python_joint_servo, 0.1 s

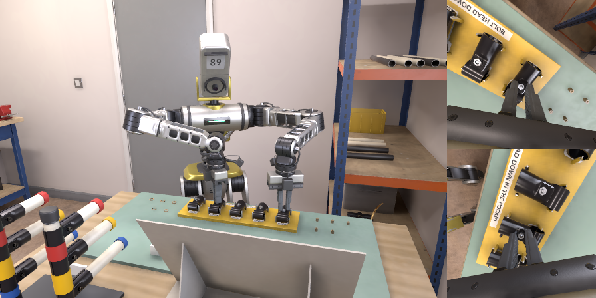R joints 104 23 -108 99 -79 76 154, 427 -58 72, 0 0 -100, 99 14 0, 14. L joints 95 28 -100 73 97 -84 -142, 539 153 71, 0 0 -100, 13 99 0, 14. Torso joints 402. Base. Camera 1484 -220 582, -94 17 -29, 18 98 -2
right.servo_j([1.816, 0.393, -1.892, 1.723, -1.376, 1.321, 2.695])
right.gripper.move(0.014)
left.servo_j([1.658, 0.480, -1.740, 1.279, 1.685, -1.469, -2.483])
left.gripper.move(0.014)
torso.move(0.402)
base.move(0.000, 0.000, 0.000)

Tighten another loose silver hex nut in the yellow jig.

right.servo_j([1.791, 0.402, -1.862, 1.721, -1.399, 1.344, 2.235])
left.servo_j([1.663, 0.479, -1.747, 1.278, 1.689, -1.465, -1.981])
